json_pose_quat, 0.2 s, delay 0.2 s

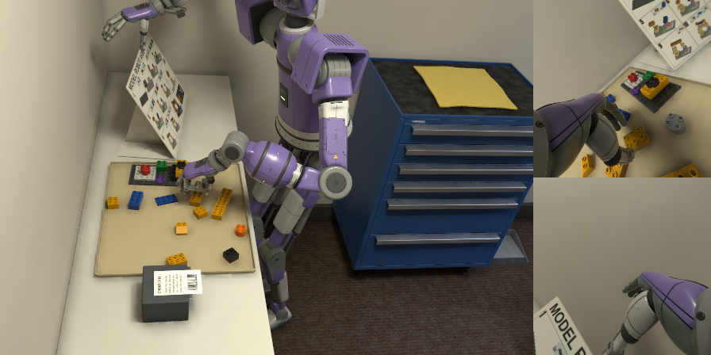R 476 -274 1206, 39 0 -92, 92 0 39, 96, tips 15 -12 123, 21 106 124, 4 106 125, -13 107 122. L 400 150 914, 0 0 -100, -82 57 0, 39, tips 16 -20 124, 23 -74 125, 7 -74 125, -10 -40 66. Base. Camera 905 1318 1990, -42 -66 -62, -88 46 11
{"right": {"position": [0.476, -0.274, 1.206], "rotation": [0.140, 0.693, 0.692, 0.144], "gripper": 0.096, "thumb": [0.015, -0.012, 0.123], "index": [0.021, 0.106, 0.124], "middle": [0.004, 0.106, 0.125], "ring": [-0.013, 0.107, 0.122]}, "left": {"position": [0.400, 0.150, 0.914], "rotation": [0.000, 0.466, -0.885, 0.001], "gripper": 0.039, "thumb": [0.016, -0.020, 0.124], "index": [0.023, -0.074, 0.125], "middle": [0.007, -0.074, 0.125], "ring": [-0.010, -0.040, 0.066]}, "base": [0.000, 0.000, 0.000]}

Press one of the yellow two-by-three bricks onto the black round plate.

{"right": {"position": [0.475, -0.275, 1.206]}, "left": {"position": [0.400, 0.149, 0.890], "rotation": [0.000, 0.462, -0.887, 0.001], "gripper": 0.045, "thumb": [0.015, -0.017, 0.124], "index": [0.023, -0.077, 0.125], "middle": [0.007, -0.077, 0.125]}}
